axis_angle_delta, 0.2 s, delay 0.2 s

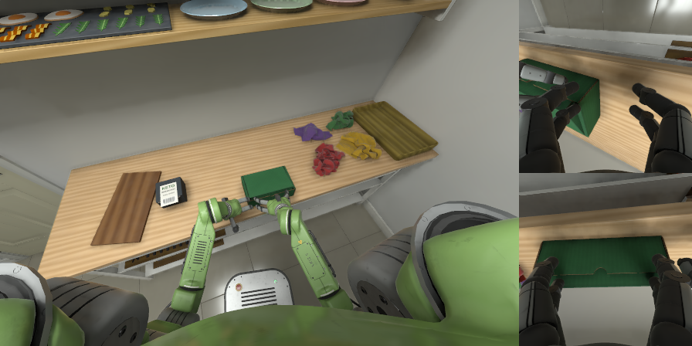R 442 -114 939, 69 9 -72, -13 99 0, 126, tips 18 -74 146, 18 74 147, -18 75 146, -18 -74 147. L 423 37 923, 38 -32 -87, -14 91 -40, 74, tips 18 45 147, 18 -45 147, -18 -46 146, -18 45 146. Base. Camera 99 -10 1666, 56 -7 -82, -13 -99 0

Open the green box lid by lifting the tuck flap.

right position: 0.6 0.1 1.7; rotation: -0.04 -0.90 -0.44 1.1; thumb: 0.0 0.1 0.1; index: 0.0 0.0 0.0; middle: 0.0 -0.3 0.2; ring: 0.0 -0.1 0.0
left position: -0.1 0.0 -0.6; rotation: 0.71 0.70 -0.03 1.4; gripper: 7.5; thumb: 0.0 0.0 0.0; index: 0.0 0.0 0.0; middle: 0.0 0.6 0.1; ring: 0.0 0.0 0.0
base: 0.0 0.0 0.0
